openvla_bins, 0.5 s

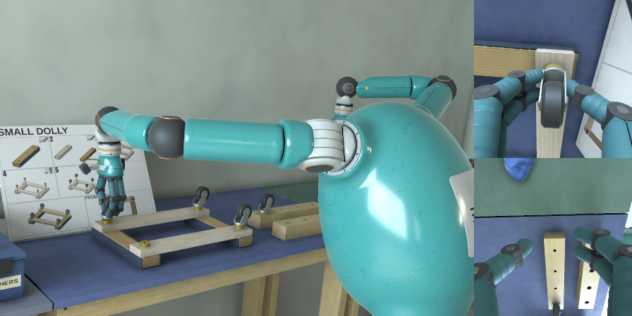R 339 -2 1934, -9 98 20, 65 21 -73, 45, tips 0 -31 145, 12 31 147, -12 31 146. L -336 134 1508, -6 98 19, -66 -17 73, 20, tips 0 19 145, 12 -18 146, -12 -18 146. Base. Camera 535, 9 -98 -19

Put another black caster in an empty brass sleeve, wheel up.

128 128 128 128 128 128 92 128 128 128 128 128 128 128 128 128 128 132 129 128 128 128 54 128 148 135 128 111 133 128 110 134 128 128 128
